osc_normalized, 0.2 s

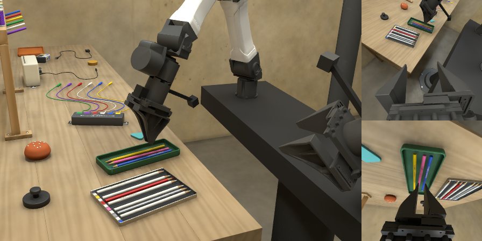R 424 -83 50, 46 15 -88, -31 95 -1, 14. L 252 266 192, 36 -71 -60, -76 -60 25, 75. Camera 644 838 489, -28 -88 -38, -95 30 2

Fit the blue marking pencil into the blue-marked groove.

[0.001, 0.004, -0.003, 0.002, -0.004, -0.001, 0.62, 0.000, 0.000, 0.000, 0.000, 0.000, 0.000, -1.00]
